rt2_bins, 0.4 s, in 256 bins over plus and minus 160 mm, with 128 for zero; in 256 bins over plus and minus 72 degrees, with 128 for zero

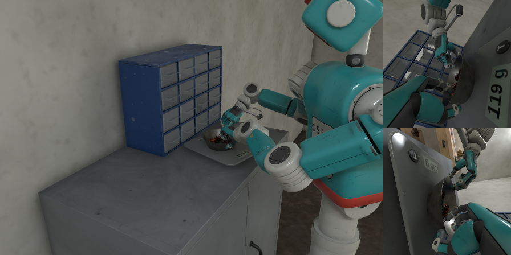R 177 -396 46, 42 -16 -90, 66 73 18, 8, tips 11 18 72, 11 44 73, 4 28 49, -6 27 43, -14 25 39. L 211 -293 52, 28 -44 -85, -1 89 -46, 16, tips 10 -18 82, 15 -44 83, 5 -44 83, -6 -26 43, -14 -25 39. Camera 513 593 489, -20 -90 -38, -98 22 -2

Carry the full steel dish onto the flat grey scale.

0 115 132 153 128 128 128 220 128 128 128 128 128 128 128 128 128 128 128 128 128 128 128 122 152 153 128 128 128 189 128 128 128 128 128 128 128 128 128 128 128 128 128 128 128
